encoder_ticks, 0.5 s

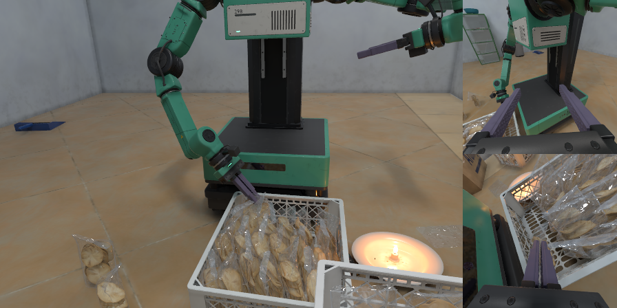R joints 21 33 -85 63 -55 21 -78, 307 -6 137, 6 66 -74, 80 -48 -36, 3. L joints -66 60 63 116 148 -115 84, 170 282 530, -41 -87 -29, -91 42 4, 80. Torso joints 292. Camera 1188 156 622, -90 -24 -36, -24 97 -5
2289,2427,1086,2766,1422,2292,1165,3,1295,2727,2761,3369,3729,737,2998,80,292

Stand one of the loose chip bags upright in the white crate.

2296,2437,1078,2783,1415,2288,1182,36,1295,2727,2761,3369,3729,737,2998,80,292
